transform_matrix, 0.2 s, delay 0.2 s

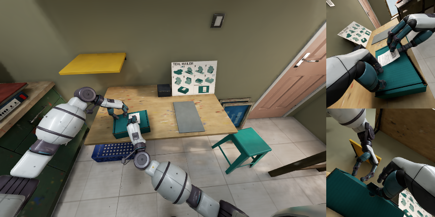R 598 153 907, 88 14 -45, 44 14 89, 18, tips 21 37 154, 30 75 154, 6 75 154. L 672 256 896, 1 -2 -100, -38 93 -2, 27, tips 22 -34 153, 30 -82 154, 6 -82 154. Base. Head -4 47. Camera 167 -6 1489, 68 -5 -73, -7 -100 0
right matrix: -0.186 0.437 0.880 0.598 0.981 0.138 0.138 0.153 -0.061 0.889 -0.455 0.907; gripper: 0.018; thumb: 0.021 0.037 0.154; index: 0.030 0.075 0.154; middle: 0.006 0.075 0.154
left matrix: -0.927 -0.376 0.006 0.672 -0.376 0.926 -0.020 0.256 0.002 -0.021 -1.000 0.896; gripper: 0.027; thumb: 0.022 -0.034 0.153; index: 0.030 -0.082 0.154; middle: 0.006 -0.082 0.154
base: 0.000 0.000 0.000
head: -0.074 0.818

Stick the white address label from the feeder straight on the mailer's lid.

right matrix: -0.187 0.437 0.880 0.593 0.980 0.141 0.139 0.152 -0.064 0.888 -0.455 0.904; gripper: 0.023; thumb: 0.019 0.031 0.155
left matrix: -0.927 -0.376 0.007 0.673 -0.376 0.926 -0.026 0.257 0.003 -0.026 -1.000 0.889; gripper: 0.032; thumb: 0.020 -0.029 0.154; index: 0.030 -0.083 0.155
